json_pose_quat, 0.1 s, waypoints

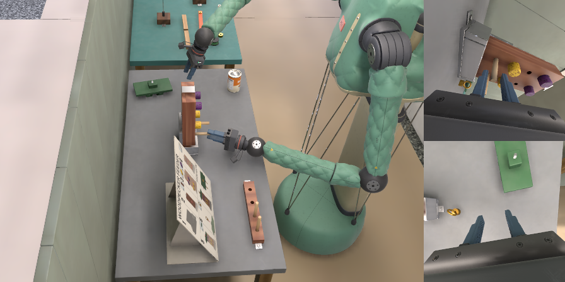R 779 -211 143, 36 9 -93, 23 -97 0, 46. L 696 153 90, 94 -34 6, 0 18 98, 27. Camera 857 1574 1527, -8 -69 -72, -100 8 4
{"right": {"position": [0.779, -0.211, 0.143], "rotation": [0.023, -0.976, -0.113, -0.186], "gripper": 0.046}, "left": {"position": [0.696, 0.153, 0.090], "rotation": [0.630, 0.527, 0.438, 0.366], "gripper": 0.027}}

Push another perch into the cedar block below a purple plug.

{"right": {"rotation": [0.023, -0.976, -0.113, -0.187]}, "left": {"position": [0.675, 0.160, 0.090], "rotation": [0.628, 0.528, 0.440, 0.365]}}
